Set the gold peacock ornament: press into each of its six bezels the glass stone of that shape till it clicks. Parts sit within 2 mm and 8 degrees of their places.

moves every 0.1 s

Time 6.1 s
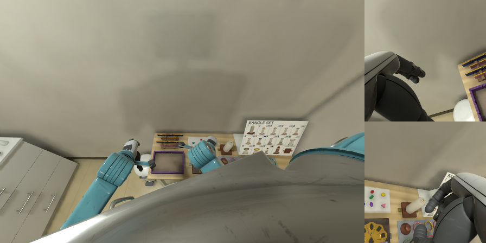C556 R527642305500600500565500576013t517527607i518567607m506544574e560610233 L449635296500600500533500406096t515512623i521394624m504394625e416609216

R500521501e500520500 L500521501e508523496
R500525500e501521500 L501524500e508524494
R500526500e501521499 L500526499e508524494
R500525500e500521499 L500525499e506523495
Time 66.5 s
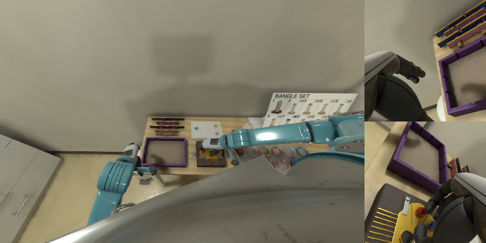C556 R531658309501600500407501536011t518529606i518565608m507544574e612569289 L451634290500600500533500406096t515512623i521394624m504394625e436613203

R499502500
R499505500
R500506501
R500506501
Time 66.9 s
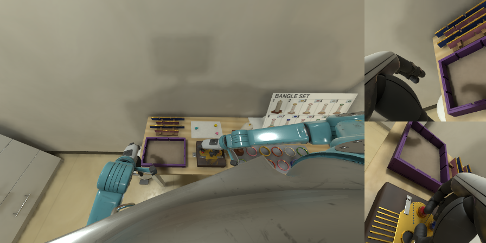C556 R531660309500600500407500536010t518529606i518564607m507544574e612570290 L451634290500600500533500406096t515512623i521394624m504394625e436613203

R500506501
R501508501
R502509500
R503510500i499503503
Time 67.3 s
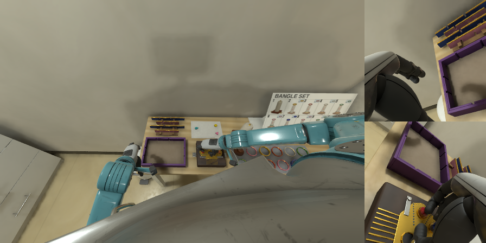C556 R530661310499600500406499535009t518529606i518562605m507544574e611571290 L451635291500600500533500406096t515512623i521394624m504394625e436613204

hold
Ri498504505
Ri498505505
Ri498506506
hold
R504505500i498507507
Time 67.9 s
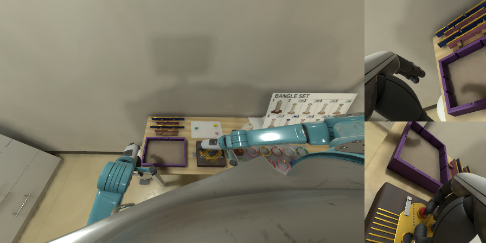C556 R530661310498600500406498535009t518529606i518562605m507544574e611571290 L451635291500600500533500406096t515512623i521394624m504394625e436613204

R504501499
R503499499i498507506
R502498500i498507505
R501497500
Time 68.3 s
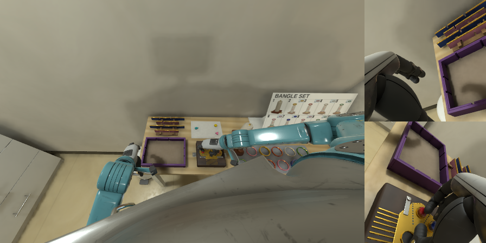C556 R531659309500600500407500536012t518529606i517567611m507544574e612570289 L451634290500600500533500406096t515512623i521394624m504394625e436613203

R501497500i499504502
Ri499502500
Ri500499498
Ri501496496
Ri501495497
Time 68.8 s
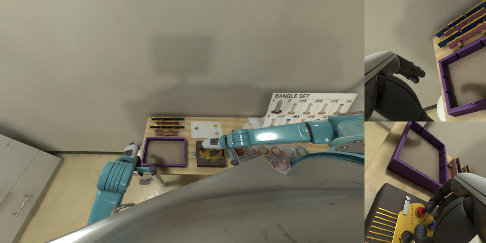C556 R531658309500600500407501536012t518529606i517568610m507544574e612569289 L451634290500600500533500406096t515512623i521394624m504394625e436613203

R499499500i501498498
R499495502i500499499
R499490506500501500500
R497490517500506500500t500499500
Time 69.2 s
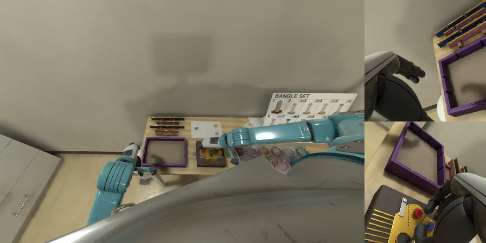C556 R531656310500600500407500536011t517529606i517566608m507544574e612568290 L451634290500600500533500406096t515512623i521394624m504394625e436613203

R494492528500512501500
R492496537501519501500
R491499542501524501500
R491500543501527501500
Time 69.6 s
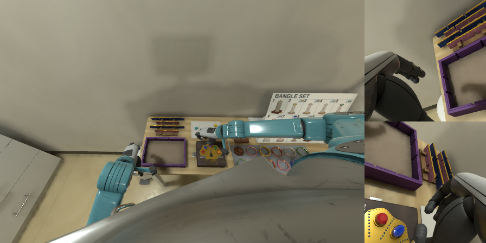C556 R528654322499600500416499555012t517528606i517566608m507544574e609572291 L451634290500600500533500406096t515512623i521394624m504394625e436613203

R491500542502529501500
R491500541502530501500e479524504
R492501541502530500500e475523506
R491504542502529500500
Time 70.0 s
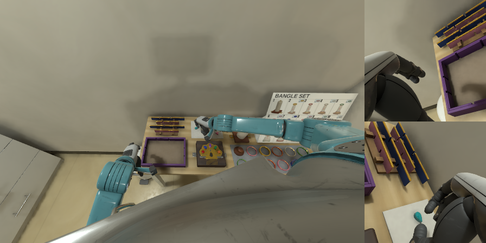C556 R524654343499600502451497587012t517528606i517566608m507544574e600582293 L451634290500600500533500406096t515512623i521394624m504394625e436613203

R491510538502527500500
R494521525502523500500
R498529511502517500500
R500526502501510500500
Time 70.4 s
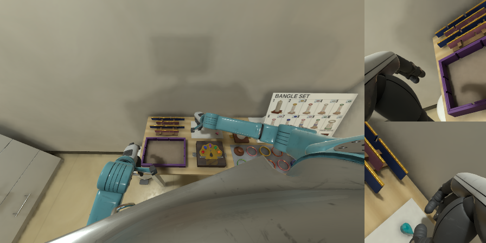C556 R522662354499600504482496598012t517528606i517566608m507544574e588592293 L451634290500600500533500406096t515512623i521394624m504394625e436613203

R500518500
R500509499
hold
hold
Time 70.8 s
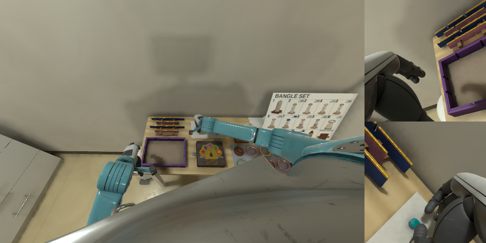C556 R522667354499600505486495599012t517528606i517566608m507544574e585595292 L451634290500600500533500406096t515512623i521394624m504394625e436613203

hold
R500505501
R501509501501501500500
R500511500
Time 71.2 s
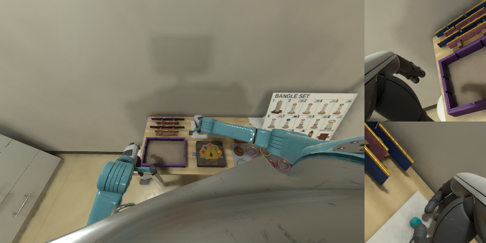C556 R522668354500600505486495599012t517528606i517566608m507544574e584595291 L451634290500600500533500406096t515512623i521394624m504394625e436613203

R500511500
R500509500
R500505500
R500502500
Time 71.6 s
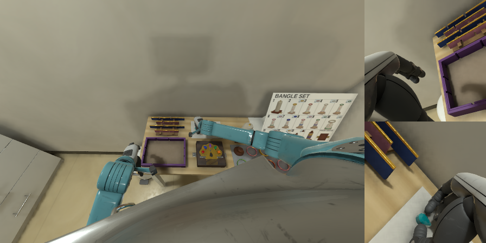C556 R522672354499600506486494599012t517528606i517566608m507544574e583597291 L451634290500600500533500406096t515512623i521394624m504394625e436613203

hold
hold
Rt500505500i501495500
hold
Ri500495500
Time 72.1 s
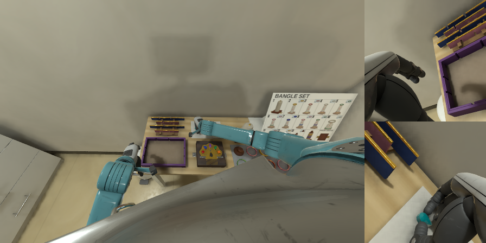C556 R522672354499600506486494599006t517532606i518561608m507544574e583597290 L451634290500600500533500406096t515512623i521394624m504394625e436613203

Rt500502500i500495500
Ri500499500
Rt500499499i500499499
Rt501501498i501497498m500500497
hold
